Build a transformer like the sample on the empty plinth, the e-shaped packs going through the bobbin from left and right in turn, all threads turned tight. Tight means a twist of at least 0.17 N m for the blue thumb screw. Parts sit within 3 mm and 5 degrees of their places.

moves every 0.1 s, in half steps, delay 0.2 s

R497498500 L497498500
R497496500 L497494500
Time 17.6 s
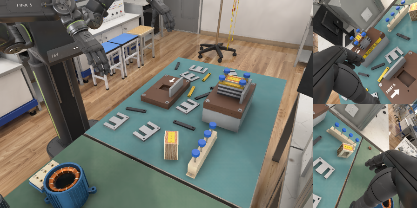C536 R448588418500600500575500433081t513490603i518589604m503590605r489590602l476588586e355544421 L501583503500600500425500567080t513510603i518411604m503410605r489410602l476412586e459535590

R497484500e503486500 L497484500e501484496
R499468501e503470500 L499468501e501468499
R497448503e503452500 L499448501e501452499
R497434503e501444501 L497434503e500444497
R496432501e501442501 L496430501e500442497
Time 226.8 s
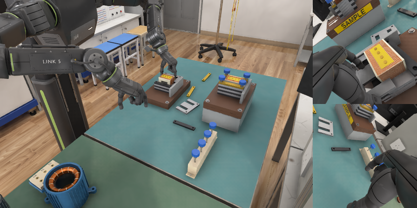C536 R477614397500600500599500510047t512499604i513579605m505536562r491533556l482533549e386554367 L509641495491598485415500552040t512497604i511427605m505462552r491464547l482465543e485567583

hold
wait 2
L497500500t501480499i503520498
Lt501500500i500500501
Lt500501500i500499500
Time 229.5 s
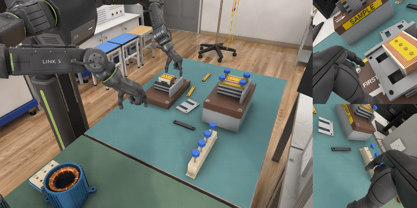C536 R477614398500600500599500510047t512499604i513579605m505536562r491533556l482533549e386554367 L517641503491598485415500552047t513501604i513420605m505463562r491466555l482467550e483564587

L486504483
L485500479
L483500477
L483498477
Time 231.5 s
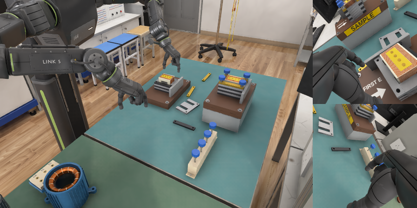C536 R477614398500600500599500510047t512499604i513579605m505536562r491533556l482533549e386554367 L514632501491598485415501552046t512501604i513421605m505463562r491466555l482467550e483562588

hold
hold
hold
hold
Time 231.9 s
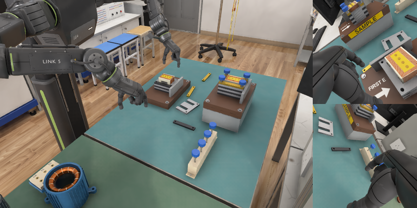C536 R477614397500600500599500510047t512499604i513579605m505536562r491533556l482533549e386554367 L514628502491598485415500553046t512501604i513421605m505463562r491466555l482467550e482558590

hold
hold
L499498501
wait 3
Ri500501500
Rt500498500i500503500
Rt500495500i500506500
Rt500492500i500507499
Rt500493499i500506499
hold
hold
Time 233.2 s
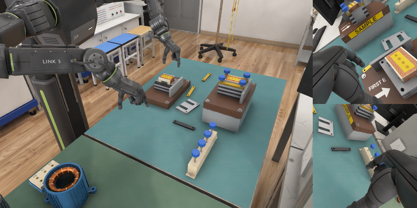C536 R477614398500600500599500510055t512493604i512586605m505536562r491533556l482533549e386554367 L514628502491598485415500553046t512501604i513421605m505463562r491466555l482467550e481557590

hold
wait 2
R506506506500494500500t500507502i500492502l501499501 L500494511501500499500
R515516516500488500500t500511499i500487496 L500488525503502497500
R534534531500476500500t500514494i500485490 L502478551507504496500
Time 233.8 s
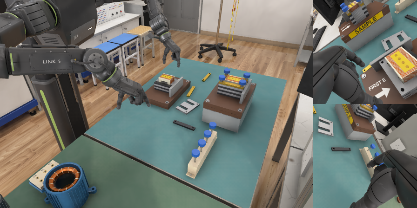C536 R477614398500600500599500510061t512489603i512589604m505536562r491533556l482533549e386554367 L514628502491598485415500553046t512501604i513421605m505463562r491466555l482467550e481557590

R552552547500462500500t500512488i500488486 L505468579510508493500
R572572561500448500500t501509488i501491491 L509456609514510492500
R587586571500438500500t501510492i501490496 L510448627516512490500
R596594580500432497500t501511496i501491499 L510448627516512490500
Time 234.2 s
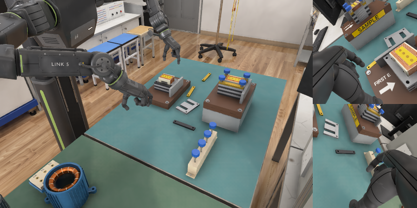C536 R481619401500600500598500521036t512505598i513571595m505536562r491533556l482532550e393554367 L514625509493599488416500554046t512501604i513421605m505463562r491466555l482467550e478556595

R601598583500430497500t501509499i501495500 L508452616516512490500
R603600584500430497500t500503499i500497500 L504462589511510492500
R600598581500432497500 L502474562509508494500
R587590574501440496500 L501484535
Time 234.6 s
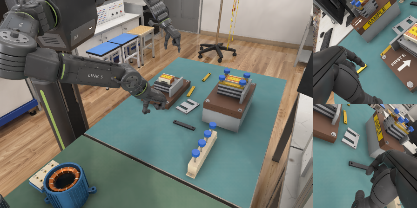C536 R495633412499600500585501553019t514517591i514560591m505536562r491533556l482532550e416556371 L516618528498600496419501559046t512501604i513421605m505463562r491466555l482467550e464553608

R570580563503450497500t500502500
R546566544503466497500t500500501i500498499
R525550528503480497500t500504499i501494498m500500498r500500498l500500498
R510530513t501500500i500499500m500501500r500501500l500501500
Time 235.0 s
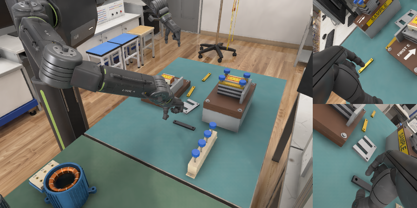C536 R510648424499600499562501579017t513518590i514559591m505536562r491533556l482532550e435571383 L517614536500600500422501562046t512501604i513421605m505463562r491466555l482467550e457554612

R501514504500496497500t501501500i500502501m500500501
Rt500500501m500500501r500500501l500500501
hold
hold
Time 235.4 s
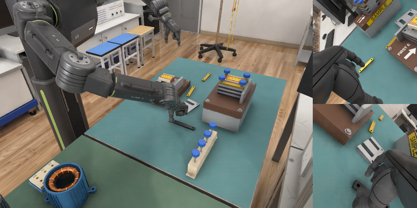C536 R514654427499600501555500584015t514519590i514557591m505537562r491534556l482533550e439578389 L517614537500600500422500562046t512501604i513421605m505463562r491466555l482467550e457554612

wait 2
R499498499
R499498496
hold
L499498499
hold
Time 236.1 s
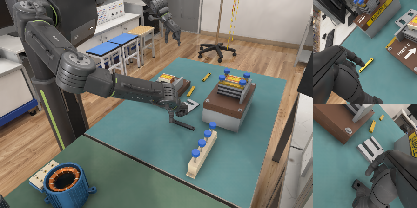C536 R514654427500600500554500584015t514520591i514559591m505537563r491534556l482533550e439578389 L517614537500600500422500562046t512501604i513421605m505463562r491466555l482467550e457554612

hold
R499506501
R497514503
R497524503
R497528503e508514514
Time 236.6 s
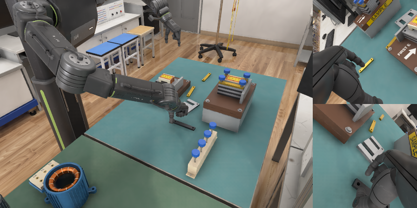C536 R514655427500600500554500584015t514520591i514559591m505537562r491534556l482533550e439578389 L517614536500600500422500562046t512501604i513421605m505463562r491466555l482467550e457554612

R497528500
R497524500
R497516500
hold
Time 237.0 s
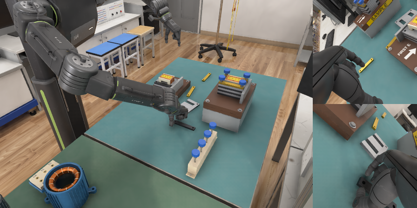C536 R514659427500600500554500584015t514520591i514559591m505537562r491534556l482533550e440580390 L517614536500600500422500562046t512501604i513421605m505463562r491466555l482467550e457554612

R497504500
Ri499501501
hold
Rt500499500
Rt501505500i500496501
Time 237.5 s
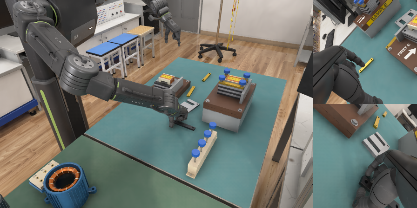C536 R514660427500600500554500584015t514520590i514558591m505537562r491534556l482533550e440581391 L517614537500600500422500562046t512501604i513421605m505463562r491466555l482467550e457554612

hold
Ri501496501
Ri500496501
Ri500496501
Rt500502500i500496501
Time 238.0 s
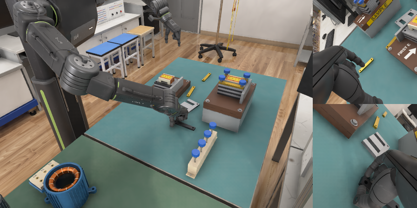C536 R514661427500600500554500584009t514524590i515554591m505537562r491534556l482533550e440581391 L517614537500600500422500562046t512501604i513421605m505463562r491466555l482467550e457554612

Rt500503500i500496501
Rt500501499i500498499
Rt501509495i502491495m500500498r500500498l500500498
Rt502516491i503485491m500500497l501500498
Rt502518490i503484490r500500497
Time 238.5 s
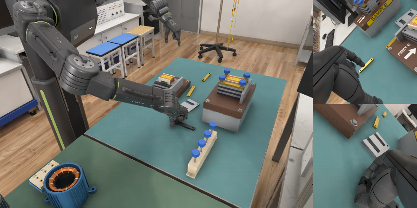C536 R514660427500600500554500584006t514525591i515551591m505536562r491534556l482533550e440581391 L517614537500600500422500562046t512501604i513421605m505463562r491466555l482467550e457554612

Rt502519490i503483490m500500497l501501498
R496498499i503482489r500500498
R496492499m500500497r500500498l500500498
R496482499r500500498l500500498
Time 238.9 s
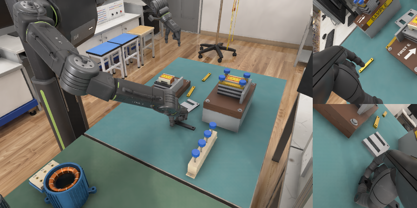C536 R514661427500600500554500584005t515526590i516551591m505537559r492533553l482533548e440581391 L517614536500600500422500562046t512501604i513421605m505463562r491466555l482467550e457554612

R497472500
R497464506m500500498r500500498l500500498
R496462516
R493460535m500500498r500501498l500501498
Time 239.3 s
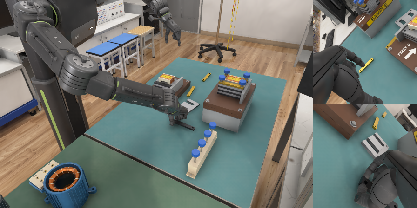C536 R514659427500600500554500584005t514526590i515550592m505537556r492533551l482534545e440580390 L517614536500600500422500562046t512501604i513421605m505463562r491466555l482467550e457554612

R487456558497500500500
R484446583494498500500e528444506
R481436609494498500500m500501499r500501499l500501499e538428516
R478428626494498500500e548416529
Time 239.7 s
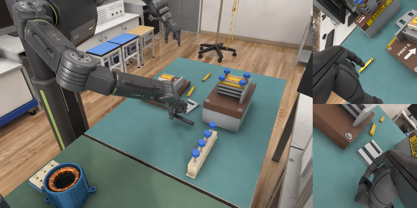C536 R513653431500600500554500584005t515526590i515550592m505537554r492534549l482534543e440576389 L517614536500600500422500562046t512501604i513421605m505463562r491466555l482467550e457554612

R475426637494498500500 L497498500
R474428641494500500500
R472436643494500500500t503519489r500501499
R472446637494500500500e557432581
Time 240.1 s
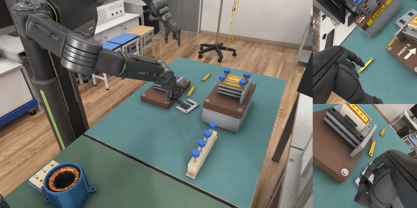C536 R511643450500600496553503584005t515526590i515550592m505538553r492535548l482535543e447563392 L517614536500600500422500562046t512501604i513421605m505463562r491466555l482467550e457554612

R474458624494498500500e550444582
R477470616494498500500e543466578
R478480609e536494571
R480490607497500500500e531524562
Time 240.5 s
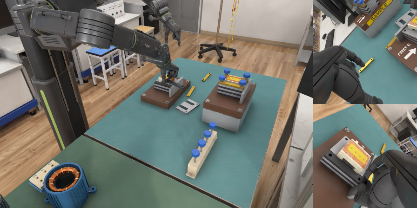C536 R507634471500600492553506584005t516526591i515550592m505538553r492536547l482535542e456552403 L517614537500600500422500562046t512501604i513421605m505463562r491466555l482467550e457554612

R478496606496500499500e529542561
R481502595e524540561
R484504578496500499500e521530558
R490512555 Le503496497
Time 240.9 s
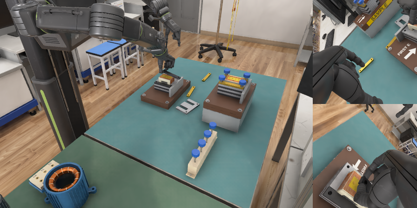C536 R504632489500599490553509585005t516526591i515550591m505538553r492536547l482535542e461552414 L517614537500600500422500562046t512501604i513421605m505463562r491466555l482467550e457554612

R493524532
R496530516
R499534501
R500528494
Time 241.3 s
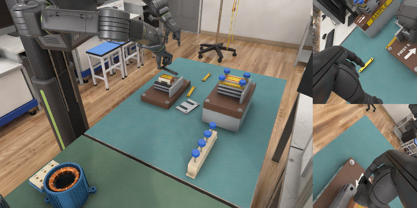C536 R503634499500599488553511584005t516526591i515550591m505538553r492536547l482535542e464557422 L517614537500600500422500562046t512501604i513421605m505463562r491466555l482467550e457554612

hold
hold
R497502497
hold
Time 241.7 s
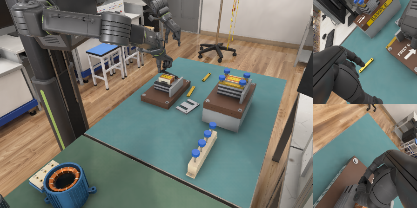C536 R503639500500599488553510584005t516526591i515550591m505538553r492536547l482535542e464560423 L517614536500600500422500562046t512501604i513421605m505463562r491466555l482467550e457554612

hold
R497504494499498499500
R499510493
R497512491499502499500
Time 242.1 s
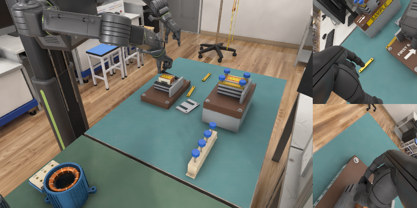C536 R503639499500599488553510584005t516526591i515550591m505538553r492536547l482535542e464560423 L517614537500600500422500562046t512501604i513421605m505463562r491466555l482467550e457554612

R499510493
R499506493500506500500
R497502494500508500500
R496502493500508500500
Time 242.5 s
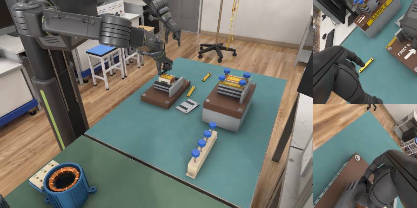C536 R503641498501599487553511584005t515526591i515550591m505538553r492536547l482535542e464561423 L517614537500600500422500562046t512501604i513421605m505463562r491466555l482467550e457554612

R496502493500508500500
R497502494500508500500
R497502494
R500504494
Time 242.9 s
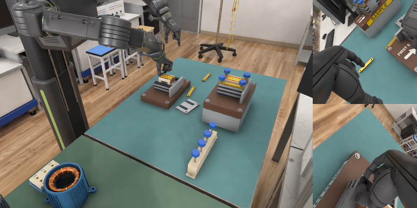C536 R503642497500599487556511582005t514526591i515550592m505538553r492536547l482535542e464562422 L517614537500600500422500562046t512501604i513421605m505463562r491466555l482467550e457554612

R500504494
R500504494500502500500
hold
hold
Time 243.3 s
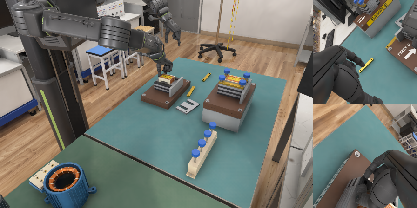C536 R503642497499599487558511581005t514526591i515550592m505538553r492536547l482535542e464563422 L517614537500600500422500562046t512501604i513421605m505463562r491466555l482467550e457554612

hold
Rt501510495i501490494
Rt500501500i500499500
Rt500499500i500501500
Rt500498500i500502500
Rt500498500i500502500
